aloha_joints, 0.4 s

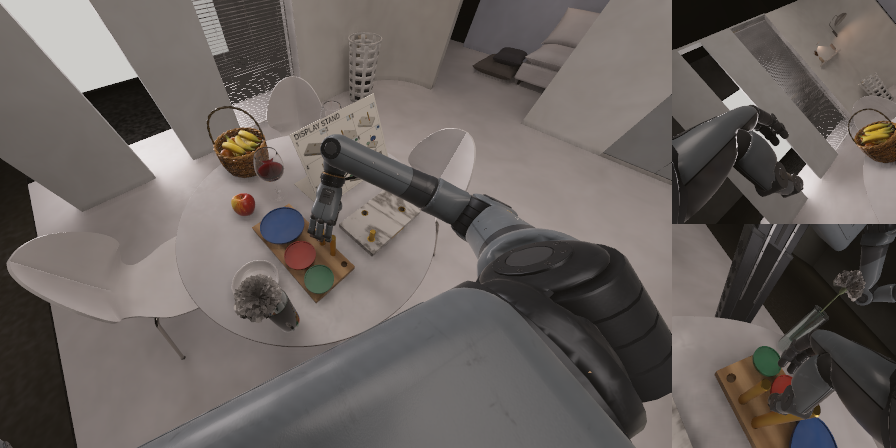R joints 30 46 -32 103 96 -100 -86, 448 -159 902, -3 4 -100, -70 71 5, 42, tips 17 18 123, 26 76 125, 6 76 124, -15 77 121. L joints 19 42 17 122 46 -67 5, 614 362 1238, 61 -9 -79, -77 19 -61, 60, tips 17 -9 124, 27 -85 125, 6 -85 125, -16 -85 121. Torso joints 706. Base. Head -24 55. Camera 116 -29 1449, 52 -23 -82, -41 -91 0
[0.332, 0.741, 0.300, 2.123, 0.810, -1.174, 0.083, 0.62, 0.017, -0.009, 0.124, 0.027, -0.085, 0.125, 0.006, -0.085, 0.125, -0.016, -0.085, 0.121, 0.521, 0.797, -0.559, 1.801, 1.673, -1.748, -1.503, 0.43, 0.017, 0.018, 0.123, 0.026, 0.076, 0.125, 0.006, 0.076, 0.124, -0.015, 0.077, 0.121, 0.706, 0.000, 0.000, 0.000, -0.424, 0.967]

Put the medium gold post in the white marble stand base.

[0.332, 0.741, 0.300, 2.122, 0.810, -1.174, 0.083, 0.63, 0.017, -0.009, 0.124, 0.027, -0.085, 0.125, 0.006, -0.085, 0.125, -0.017, -0.086, 0.121, 0.482, 0.787, -0.593, 1.762, 1.624, -1.711, -1.568, 0.44, 0.017, 0.017, 0.123, 0.026, 0.075, 0.125, 0.006, 0.076, 0.124, -0.016, 0.077, 0.121, 0.706, 0.000, 0.000, 0.000, -0.423, 0.967]
